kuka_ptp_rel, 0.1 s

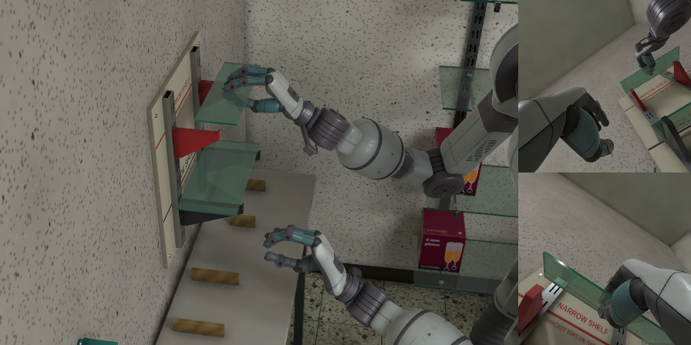R joints 25 21 -22 123 121 29 -109, 707 -127 490, 100 4 -8, 8 1 100, 1, tips 22 48 151, 28 69 154, 5 69 154. L joints 1 29 -31 116 62 49 -56, 563 141 254, 100 1 0, 0 0 -100, 28, tips 21 -34 153, 30 -82 154, 6 -82 154. Torso joints 563. Base. Camera 383 1303 1256, 15 -81 -56, -98 -18 0

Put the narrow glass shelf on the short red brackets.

R: PTP_REL {A1 0.58, A2 -0.42, A3 0.07, A4 -1.30, A5 -0.82, A6 -0.59, A7 0.88}
R: GRIP(0.0)
